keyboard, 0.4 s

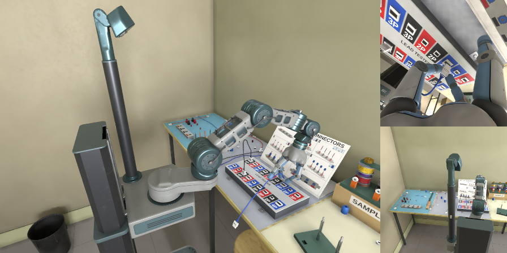R 420 642 804, -34 93 -15, 41 0 -91, 16, tips 0 -17 158, 103 0 153, 0 19 159, -103 0 153. Base. Camera 731, -2 40 92, 100 5 0

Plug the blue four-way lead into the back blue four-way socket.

> a7 f6 s3 j1 x15
